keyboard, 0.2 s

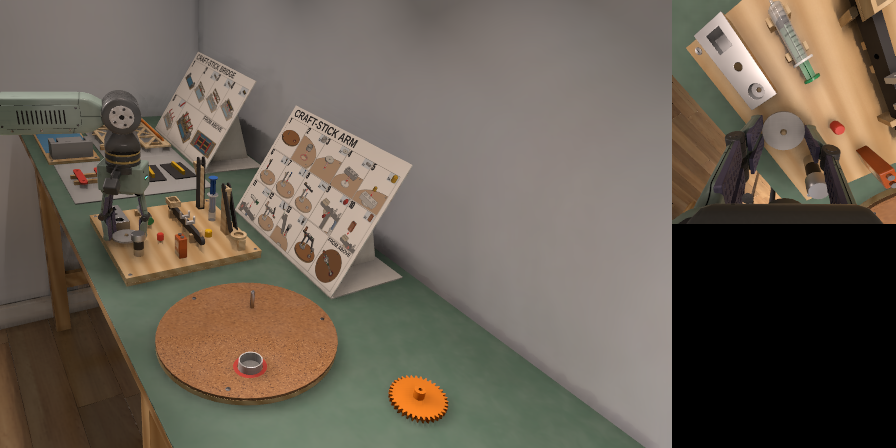R -362 534 955, 0 100 0, 100 0 5, 52. Base. Camera 560, 6 44 90, 99 -13 0

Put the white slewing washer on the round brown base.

> x8
